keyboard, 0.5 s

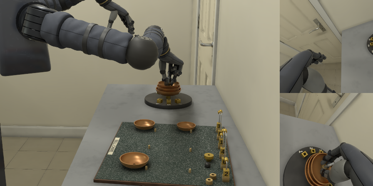R 111 408 1518, 0 100 0, 68 0 73, 7, tips 15 35 124, 24 57 126, 6 58 125, -10 41 58, -22 41 53. L -85 244 1726, 0 100 0, -88 0 -47, 96, tips 15 12 123, 21 -106 124, 4 -106 125, -13 -107 122, -28 -104 102. Base. Camera 491, 0 29 96, 100 0 0

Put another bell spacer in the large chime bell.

R> d1 f1 x1 thumb 0 -5 1 index 1 4 1 middle 0 3 1
